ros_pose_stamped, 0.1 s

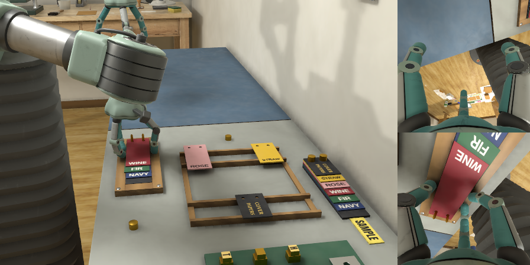R 346 -151 851, -5 2 -100, -98 20 5, 50, tips 0 -64 146, 14 11 147, -14 11 147. L 403 176 1051, 0 0 -100, 0 -100 0, 142, tips 0 82 147, 71 -41 147, -71 -41 147. Base. Camera 228 -1071 1295, 28 87 -40, 95 -31 -1
right_pose: {position: {x: 0.3456, y: -0.1510, z: 0.8506}, orientation: {x: 0.631, y: -0.775, z: -0.025, w: 0.012}}
right_gripper: {position: 0.0504}
right_thumb: {thumb_x: 0.0000, thumb_y: -0.0644, thumb_z: 0.1462}
right_index: {index_x: 0.0140, index_y: 0.0107, index_z: 0.1469}
right_middle: {middle_x: -0.0140, middle_y: 0.0105, middle_z: 0.1471}
left_pose: {position: {x: 0.4032, y: 0.1760, z: 1.0513}, orientation: {x: -1.000, y: 0.000, z: 0.001, w: 0.000}}
left_gripper: {position: 0.1421}
left_thumb: {thumb_x: 0.0000, thumb_y: 0.0820, thumb_z: 0.1466}
left_index: {index_x: 0.0711, index_y: -0.0411, index_z: 0.1465}
left_middle: {middle_x: -0.0711, middle_y: -0.0410, middle_z: 0.1465}
base: {forward: 0.0000, left: 0.0000, turn_left: 0.000}

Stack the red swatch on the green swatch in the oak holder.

right_pose: {position: {x: 0.3456, y: -0.1510, z: 0.8504}, orientation: {x: 0.631, y: -0.775, z: -0.026, w: 0.012}}
right_gripper: {position: 0.0546}
right_thumb: {thumb_x: 0.0000, thumb_y: -0.0714, thumb_z: 0.1452}
right_index: {index_x: 0.0144, index_y: 0.0104, index_z: 0.1469}
right_middle: {middle_x: -0.0140, middle_y: 0.0095, middle_z: 0.1471}
left_pose: {position: {x: 0.4031, y: 0.1760, z: 1.0513}, orientation: {x: -1.000, y: 0.000, z: 0.001, w: 0.001}}
base: {forward: 0.0001, left: -0.0001, turn_left: 0.000}
